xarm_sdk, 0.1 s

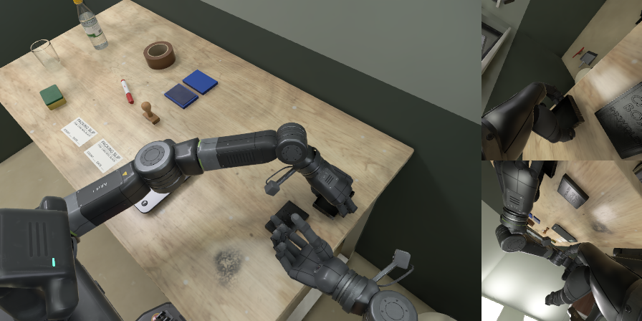R 443 -184 234, 0 84 54, 0 54 -84, 57, tips 17 -4 125, 21 95 125, 5 43 114, -11 45 115, -20 38 94. L 631 -181 42, 25 1 -97, -2 100 0, 59, tips 16 -7 125, 23 -81 126, 6 -81 125, -10 -40 63, -21 -39 57. Camera 242 -351 799, 36 47 -81, 69 -71 -11
right.set_servo_cartesian([443.1, -183.5, 233.5, -57.3, 0.1, 0.2])
right.set_gripper_position(508)
right.move_thumb(17.2, -3.7, 124.6)
right.move_index(21.0, 94.7, 125.3)
right.move_middle(4.7, 42.7, 113.9)
right.move_ring(-11.1, 45.2, 114.5)
right.move_little(-20.2, 38.2, 94.0)
left.set_servo_cartesian([630.6, -180.6, 42.3, 179.7, 14.5, -178.9])
left.set_gripper_position(519)
left.move_thumb(15.6, -7.2, 124.9)
left.move_index(23.5, -81.0, 125.6)
left.move_middle(6.5, -80.9, 125.5)
left.move_ring(-9.6, -40.0, 62.9)
left.move_little(-20.8, -39.4, 56.9)

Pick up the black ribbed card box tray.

right.set_servo_cartesian([442.7, -183.2, 233.7, -57.3, 0.1, 0.2])
right.set_gripper_position(504)
right.move_thumb(17.3, -3.6, 124.6)
right.move_index(21.1, 94.7, 126.0)
right.move_middle(4.8, 42.4, 113.8)
right.move_ring(-11.2, 45.4, 115.0)
right.move_little(-19.7, 38.9, 94.2)
left.set_servo_cartesian([630.3, -175.2, 59.0, 179.7, 14.5, -178.9])
left.set_gripper_position(387)
left.move_thumb(16.2, -19.6, 124.7)
left.move_index(23.4, -74.1, 124.5)
left.move_middle(6.5, -72.9, 123.4)
left.move_ring(-9.7, -40.0, 60.8)
left.move_little(-20.8, -39.4, 54.9)
